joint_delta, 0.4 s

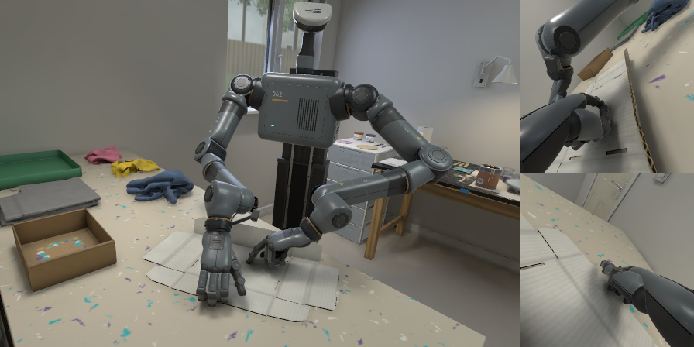R joints 38 14 -48 72 17 -54 32, 650 15 -1, 3 0 -100, 92 39 3, 0, tips 67 95 80, 27 81 105, 6 89 109, -16 79 105. L joints 27 57 -56 111 64 -32 -14, 507 93 0, 9 -15 -98, -45 88 -18, 0, tips 35 -77 94, 30 -110 120, 6 -40 65, -13 -38 60. Torso joints 693. Base. Camera 1172 295 482, -89 -34 -31, -38 92 7

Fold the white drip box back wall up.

R492502498506508489498500i500500500m500488503r500500500 L511483481481477462515500t500500500i498518505m500500500r500500500 T498 B500500500
